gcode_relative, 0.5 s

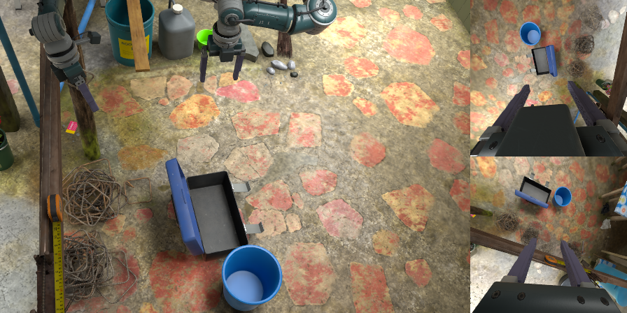R 274 -362 1141, 15 27 -95, 92 32 23, 50. L 241 -20 1163, 0 0 -100, 0 -100 0, 80. Camera 1082 -290 2140, -50 22 -84, 20 97 14

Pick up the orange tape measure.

T1 G91 G1 X42.4 Y-57.2 Z12.7 A13.4 B3.4 C-45.6 S50.0
